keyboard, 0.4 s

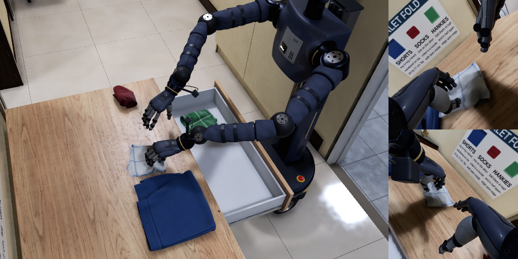R -73 1179 1100, -14 98 -15, -66 -21 -72, 96, tips 15 -12 123, 21 104 125, 4 106 126, -12 107 122, -28 104 102. L -81 1222 934, -37 93 -7, 91 38 17, 29, tips 15 -26 124, 21 -69 125, 4 -70 126, -12 -70 121, -27 -72 109. Base. Camera 2046, 5 74 67, 100 -6 0

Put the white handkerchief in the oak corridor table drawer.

L> d25 w22 q3 thumb 0 0 1
